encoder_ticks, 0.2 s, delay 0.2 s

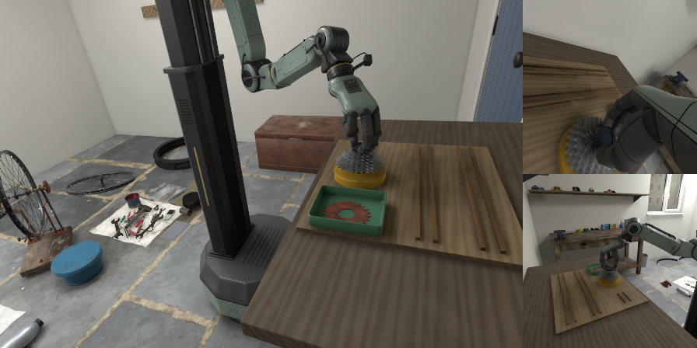R joints 30 6 109 -14 -81 22, 519 -292 962, 0 0 -100, 58 -82 0, 37, tips 19 27 149, 31 83 150, 8 84 150, -13 51 67. Torso joints 766. Base. Camera 598 -1046 1298, -38 79 -48, 92 37 -12
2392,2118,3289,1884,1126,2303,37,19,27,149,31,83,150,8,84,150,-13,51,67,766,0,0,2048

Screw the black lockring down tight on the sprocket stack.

2305,2184,3202,1674,966,2693,22,21,39,146,30,78,149,8,78,148,-13,52,67,766,0,0,2048
